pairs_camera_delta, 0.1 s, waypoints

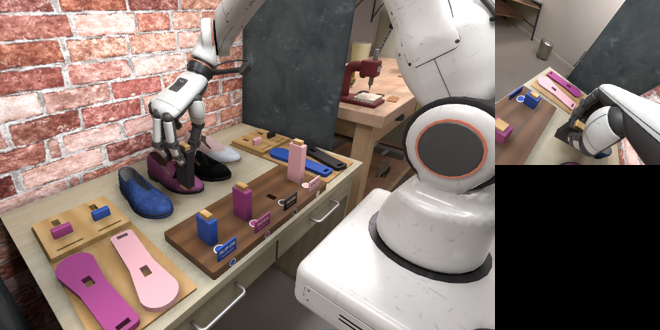R -158 -26 724, -3 88 48, -69 33 -65, 16, tips 21 45 177, 34 82 179, 9 83 178, -14 60 79, -31 59 72. Base. Camera 495, 0 -88 -48

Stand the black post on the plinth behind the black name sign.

position x=+150 y=+12 z=+29 rotation rx=-0.1 ry=+2.0 rz=-1.1 grip=-15 thumb thumb_x=+3 thumb_y=+30 thumb_z=-10 index index_x=-4 index_y=-16 index_z=-6 middle middle_x=-1 middle_y=-12 middle_z=-6 ring ring_x=+0 ring_y=+0 ring_z=+0 little little_x=+1 little_y=-1 little_z=+1 | base forward=+0 left=+0 turn_left=+0.0
